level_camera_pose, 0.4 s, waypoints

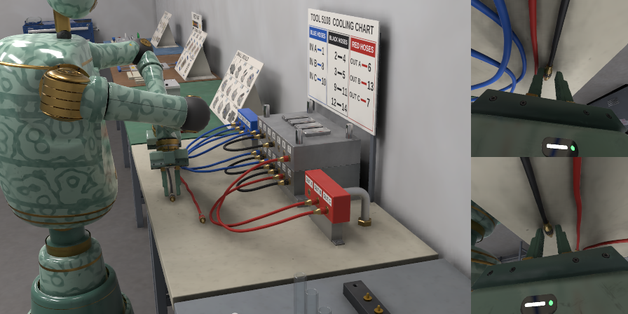R -208 633 1585, 8 90 -43, 99 -1 16, 23. L -262 633 1877, -7 91 41, -99 0 -16, 23. Base. Camera 656, -1 32 95, 100 4 0
R448658646508590457599499516023 L434658719493591541401500484023 B500500500

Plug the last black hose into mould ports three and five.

R448660646507590457599499514023 L434660719
